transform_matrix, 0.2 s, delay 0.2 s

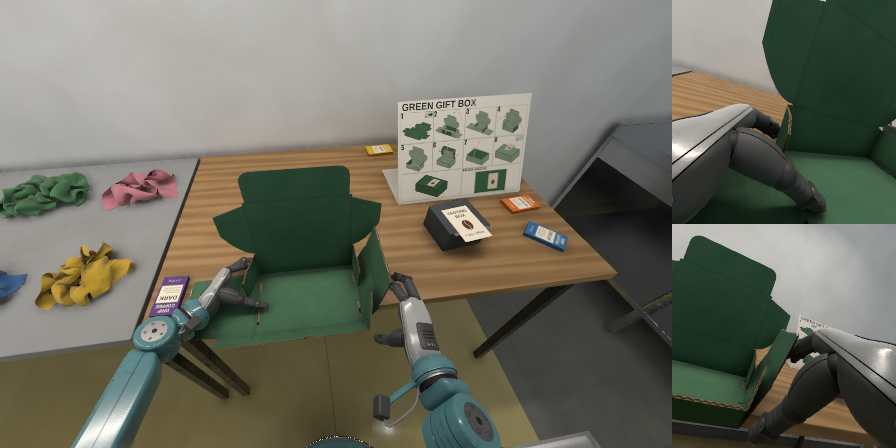R 366 -142 865, 65 25 -72, 75 -33 57, 96, tips 16 -12 123, 21 100 125, 4 106 125. L 502 118 795, 13 -90 -42, -98 -7 -17, 96, tips 24 11 122, 21 -97 126, 5 -106 125. Base. Head -8 47. Camera 147 -12 1360, 67 -10 -73, -15 -99 0
right matrix: 0.091 0.752 0.653 0.366 0.913 -0.325 0.247 -0.142 0.398 0.574 -0.716 0.865; gripper: 0.096; thumb: 0.016 -0.012 0.123; index: 0.021 0.100 0.125; middle: 0.004 0.106 0.125
left matrix: -0.129 -0.982 0.135 0.502 -0.439 -0.065 -0.896 0.118 0.889 -0.175 -0.423 0.795; gripper: 0.096; thumb: 0.024 0.011 0.122; index: 0.021 -0.097 0.126; middle: 0.005 -0.106 0.125
base: 0.000 0.000 0.000
head: -0.148 0.821

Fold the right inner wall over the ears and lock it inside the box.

right matrix: 0.105 0.638 0.763 0.378 0.969 -0.239 0.067 -0.106 0.225 0.732 -0.643 0.875; index: 0.022 0.096 0.126; middle: 0.004 0.105 0.125
left matrix: -0.142 -0.980 0.142 0.501 -0.447 -0.065 -0.892 0.117 0.883 -0.190 -0.428 0.791; gripper: 0.082; thumb: 0.013 0.007 0.122; index: 0.020 -0.096 0.126; middle: 0.004 -0.107 0.126
